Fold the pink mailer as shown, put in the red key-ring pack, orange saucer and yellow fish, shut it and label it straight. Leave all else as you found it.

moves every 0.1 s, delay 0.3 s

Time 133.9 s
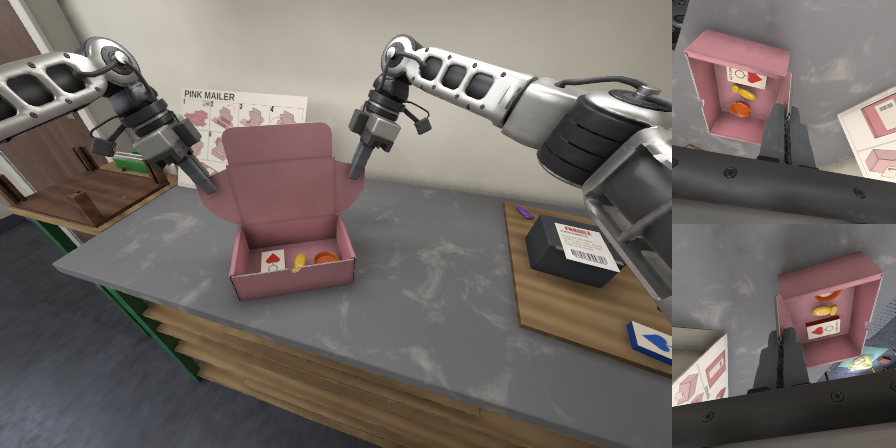C539 R510563366463593491518497402002e571524314 L442563353537593505480503598002e406523281 E489539

R500500491500528499504e525493492 L503500492500472501500
R499500489500535499500 L505501491500465501500
R497501488500539498500 L507501490499460501500
R495501488500542498500 L509501490499458501500
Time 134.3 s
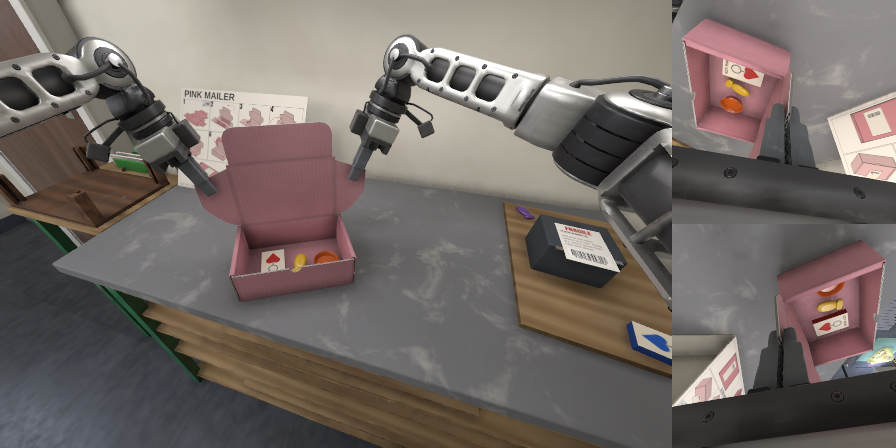C539 R510563365463593496505497400002e575524313 L442563352536593510467503594002e402523278 E489539

R492501488500543499500 L511502492500457501500
R491502489501543499500 L513502493501456501500
R490502489503542500500 L514503493503457501500e511480504
R490503488505540501500 L514504493505460501500e514482507
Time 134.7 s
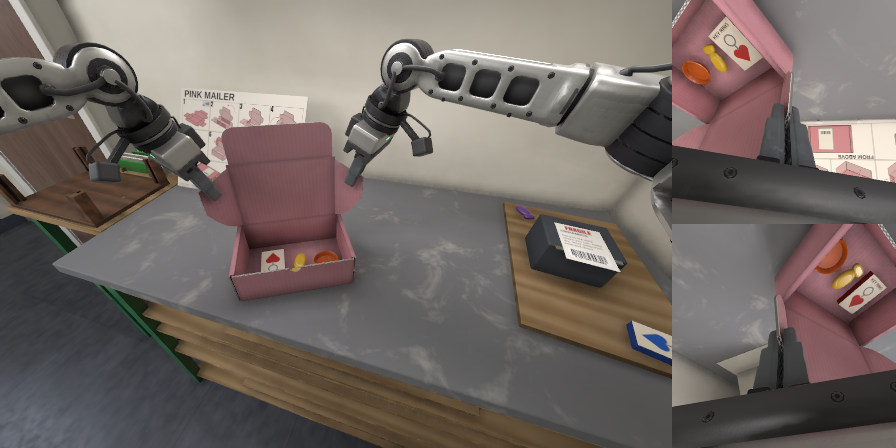C539 R508562360469593519444499417002e584519309 L445562347522593529417502556003e395519271 E489539

R491505487509535504500 L513506492509465500500
R493508486513530506500 L511508490514470500500
R497511485516520506500 L508511487517480501500
R500514484518509505500 L505514485519490502500
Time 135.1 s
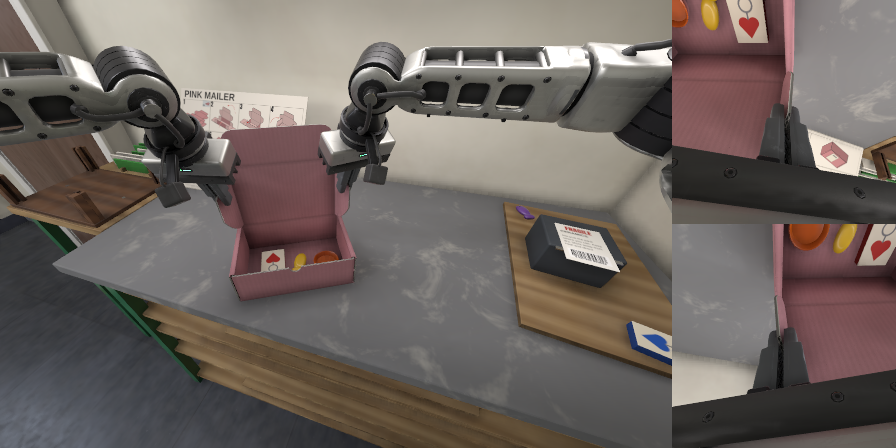C539 R505563355483591538410501457002e581513309 L450563344501591541400499505003e398512272 E489539

R503517484517502504500 L503517484517497502500
R504519485514500503500e502507501 L503519484514501503500
R503522486510499502500e499510503 L502522485511501502500
R503524487508499502500 L502524487509501501500
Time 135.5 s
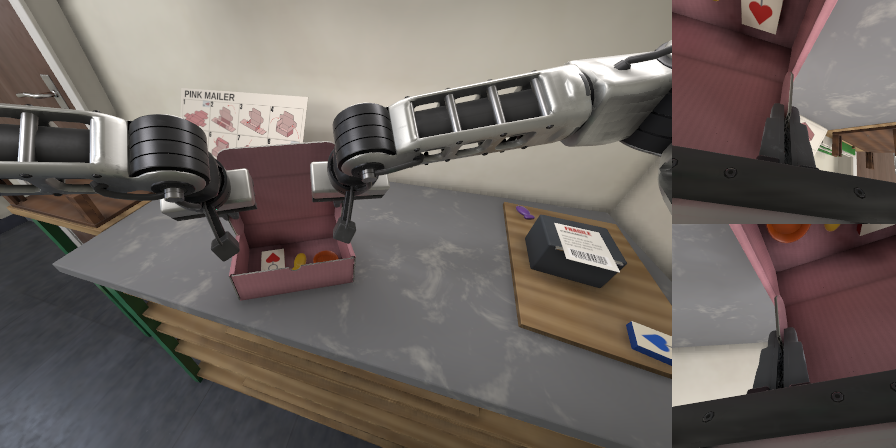C539 R503567349490577563401498486002e580512309 L454567339485577562403502475003e399510272 E489539

R503525490507499501500 L502525490507501501500
R502525493506499501500 L501525492505502501500e503515506
R502518496503499500500 L500519496502501501500
R501510499 L500510499500501500500
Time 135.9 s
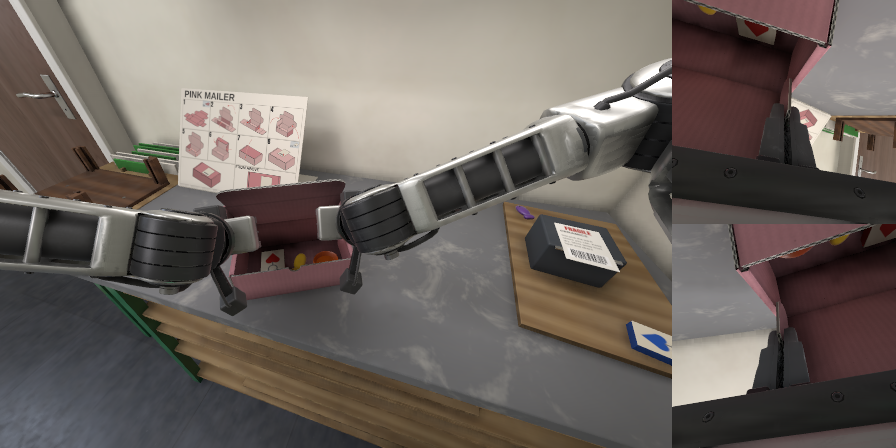C539 R504574343485562577401497484003e580516310 L455574333484562577403503477003e398516274 E489539

hold
hold
R500500500500500500500
hold
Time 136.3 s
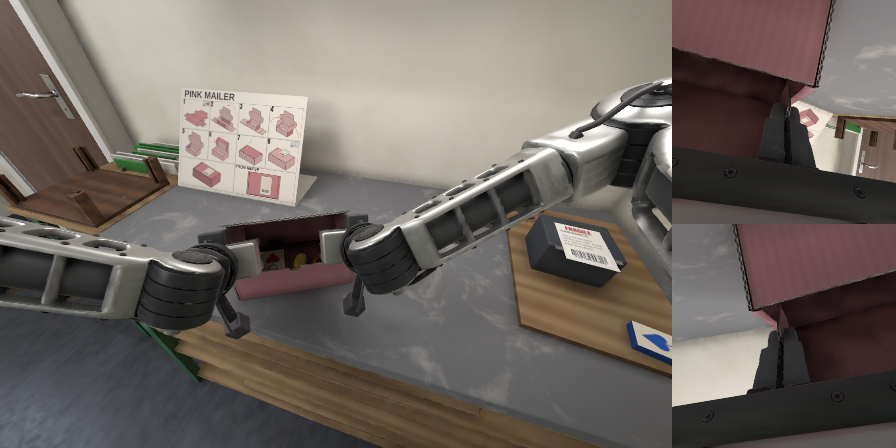C539 R505580340484556581402497482002e579521311 L456580330484556581402503479003e400520276 E489539

R500500501
hold
hold
R500500501500500500514 L499503501498500500490
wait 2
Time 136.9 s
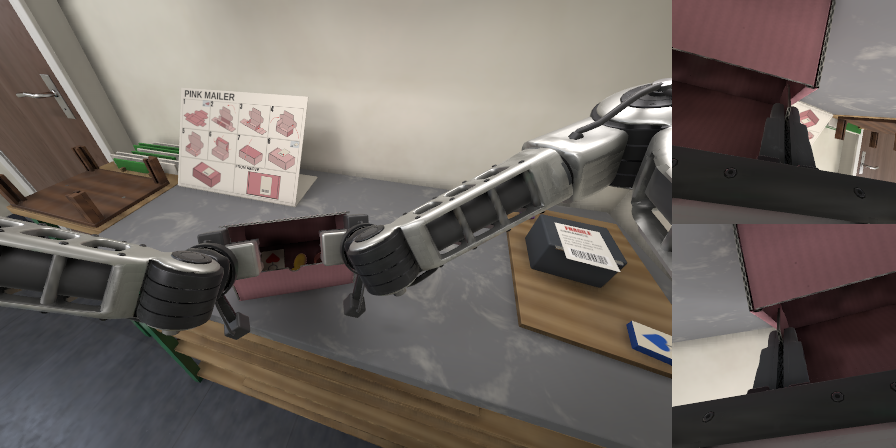C539 R505580340484556581402497482002e579522311 L456580330484556581402503479002e399520275 E489539

hold
R502494491499500499500
R505481475499499498500
R517474476496498497500
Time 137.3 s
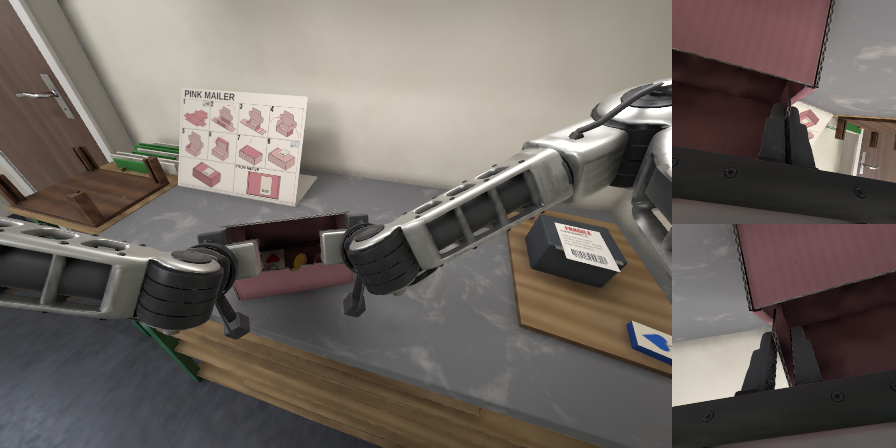C539 R505580340483556581402497482016e579522311 L456580330484556581402503479002e399520275 E489539

R536477497489499495500e548479474
R538477519484499495497e552478466 L500503501
R521470532483499496500
R500470537483500497540
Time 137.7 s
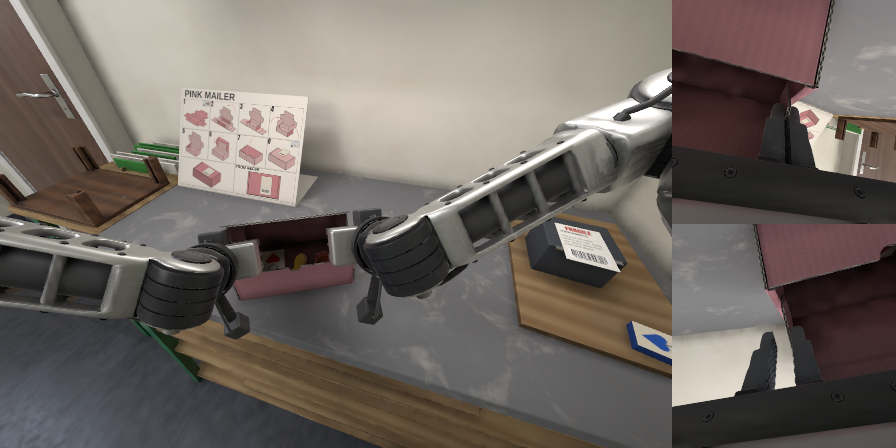C539 R511572333484561578402499481016e583518309 L456580330484556581402503479002e400520275 E489539

R484479537481500497540
R471496532479500496540
R460515524478500495530
R455527518478500495500
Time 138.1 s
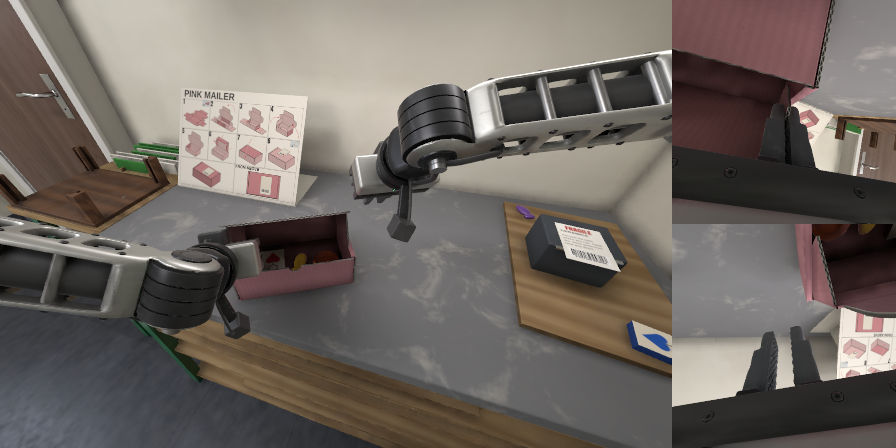C539 R517561346488579560402500480030e595509300 L456580330484556581402503479002e399520275 E489539

R456529516479500496500
R460529514481500496500
R465532512483500496500
R470533510486500497500
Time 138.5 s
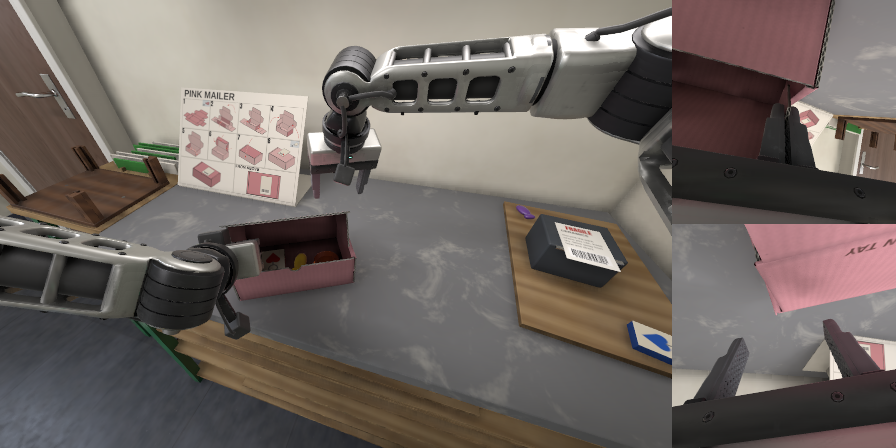C539 R502565355493594535402500480076e573509310 L456580330484556581402503479002e400520275 E489539

R482529506491500498500
R494523502
R501516501
R501511501 L499502501499500500514
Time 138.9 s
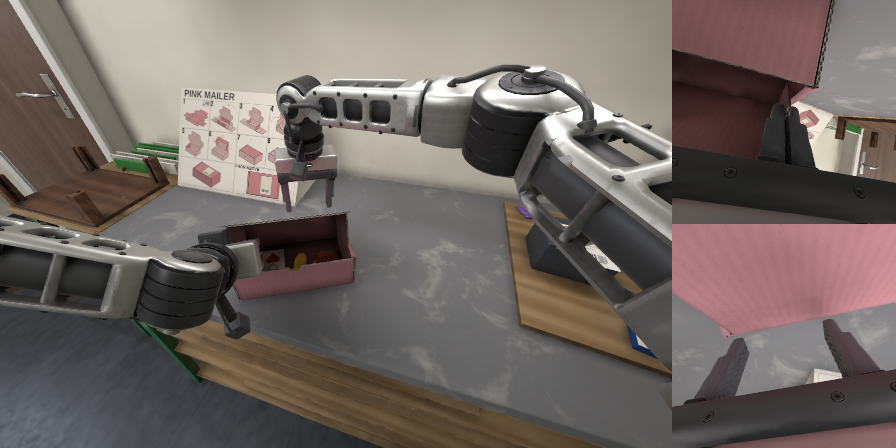C539 R485579361498600507402500480076e547520314 L456580330484556581402503479002e400520275 E489539

R501512500
hold
hold
hold
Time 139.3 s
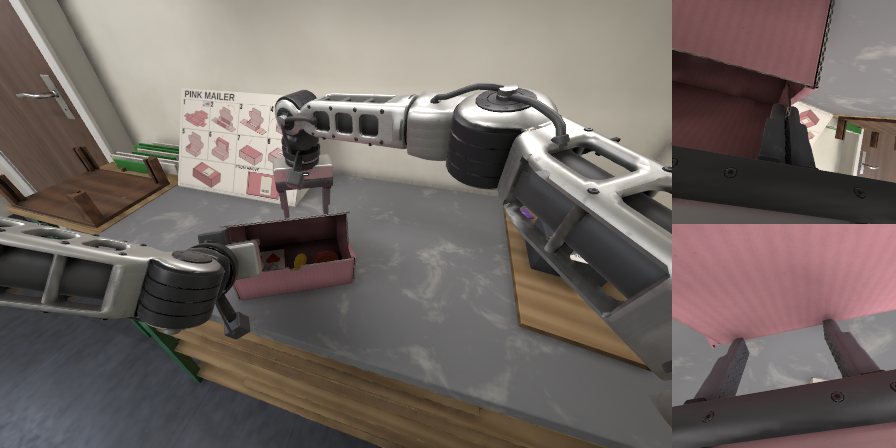C539 R485583362498600507402499480076e543524315 L456580330484556581402503479002e399520276 E489539

hold
L500499500
L502488485499500501500
L502475469498500501500
L483470473492500500500e477476471
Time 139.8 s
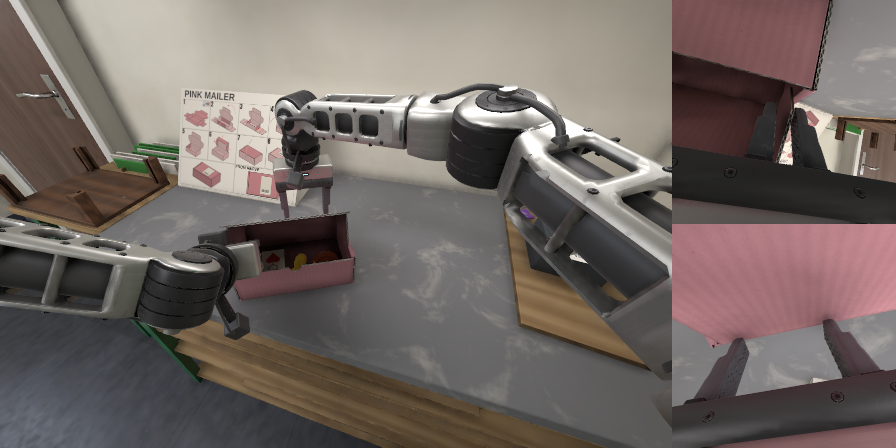C539 R485583362498600507402499480076e543524315 L456581330484557581402503479016e399520276 E489539

L461471489484501497497e459475445
L463466510482502492500e464480445
L479460525484501487500
L493470522490501490500
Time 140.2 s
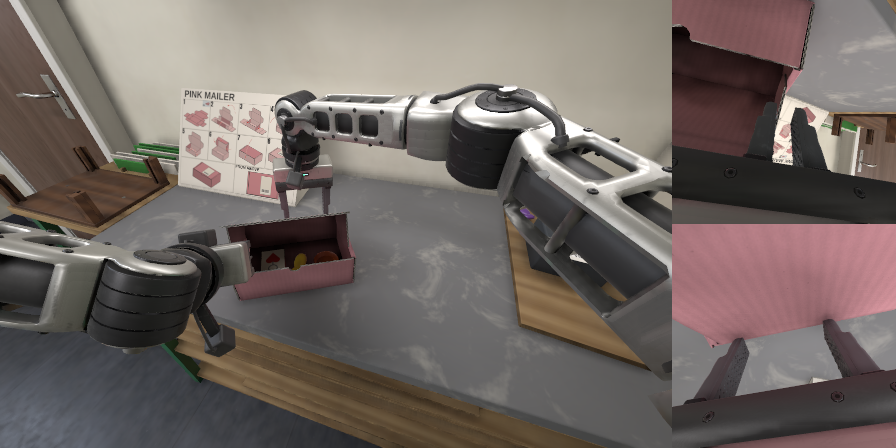C539 R484583362498600507402499480076e543524315 L454572321484561578402501479016e395515270 E489539

L498488509
hold
hold
L500502501499500500500
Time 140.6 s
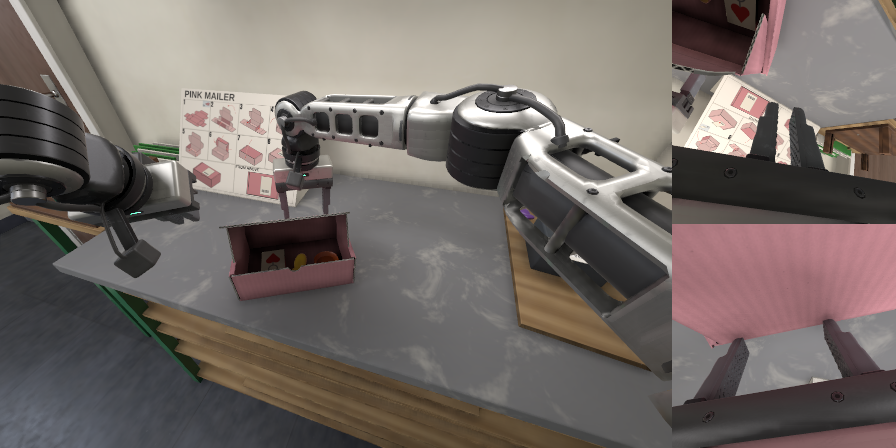C539 R485584362498600507402499480076e543524315 L443558327495578563403510480013e385508254 E489539

L501500499499500500487
L506490487494501497500
L513480473489502494500
L526480477487502493500
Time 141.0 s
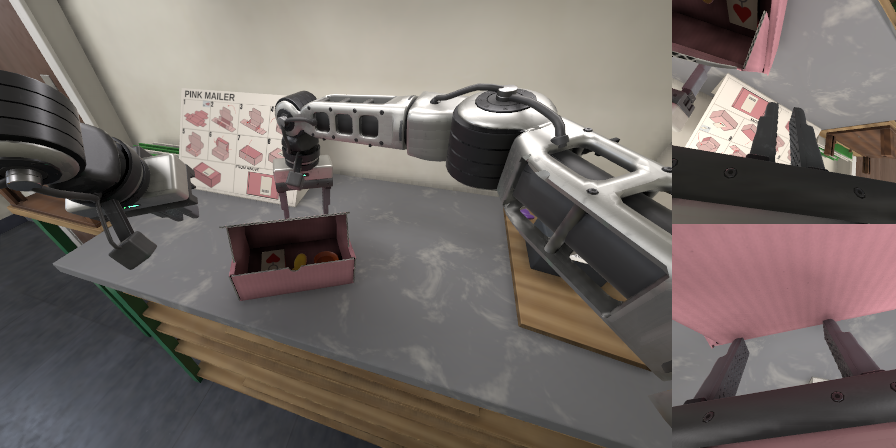C539 R485584362498600507402499480076e543524315 L443558327496578562403510480013e385508254 E489539

L540489489486503492500e520483519
L549496500487503492500
L549501505489502492500
L544515504491502494500
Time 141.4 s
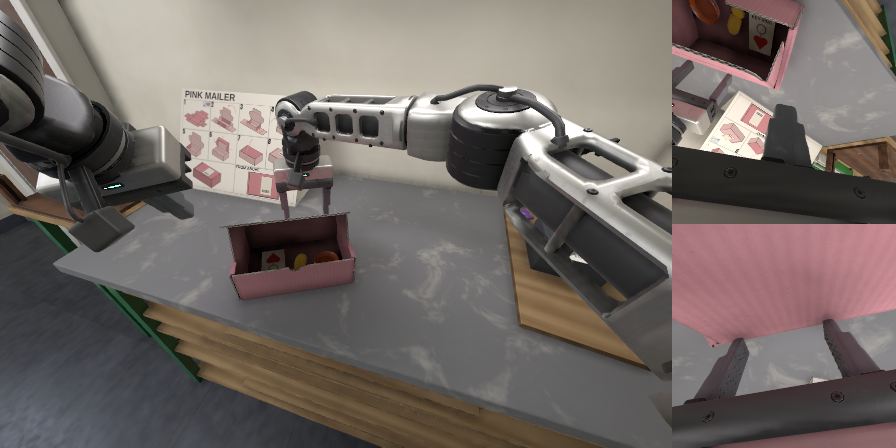C539 R485584362498600507402499480076e543524315 L452550319504587550403516481000e386505253 E489539

R502511499 L537529501493502497500
R503512498 L532537498495501498500
R504513497500501499500 L529540497496501499500
R504514497 L521543493497501499500e514512517
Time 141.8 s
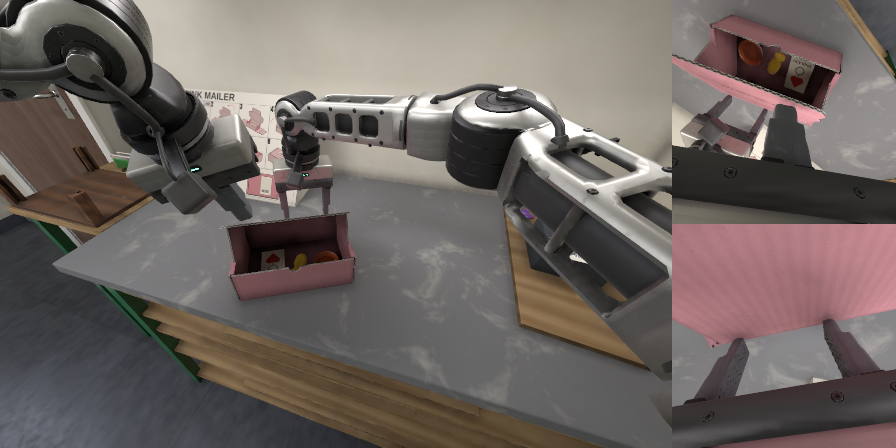C539 R485584362498600507402499480076e543524315 L471554320514592535404522481000e398501266 E489539

R504515497 L512545488e509513512
R504516497 L506545483
L504545481
R504515498 L502540487499500500500
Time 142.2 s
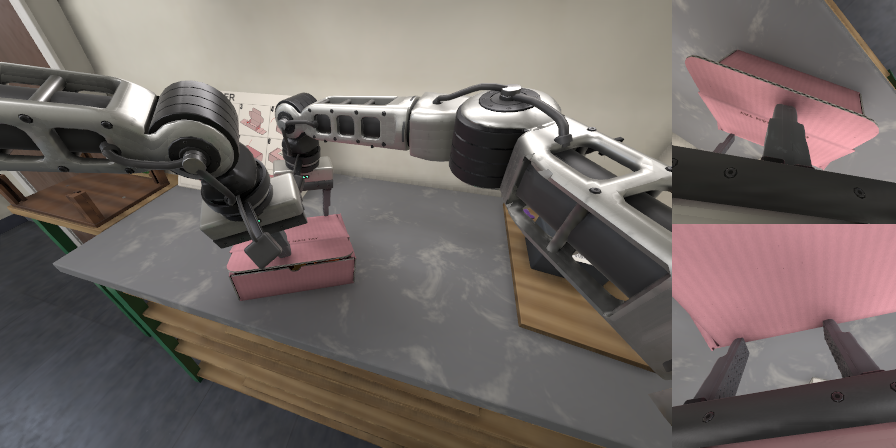C539 R485584361498600508402500480076e544524315 L482571317516594530404522481000e406506276 E489539

L501534494
L500531497
L500529498e504513506
L500519501
